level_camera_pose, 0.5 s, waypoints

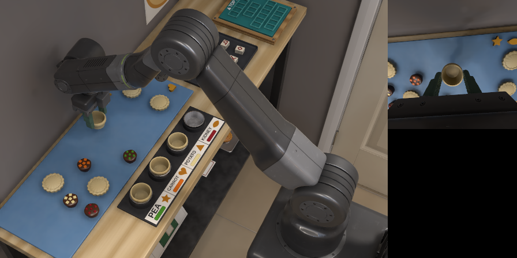R -263 1146 924, -3 100 1, 48 0 88, 47. Base. Camera 1226, 0 79 61, 100 0 0
R434787481497600501548500588047 B500500500

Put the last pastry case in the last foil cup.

R481786487497600501548500588046
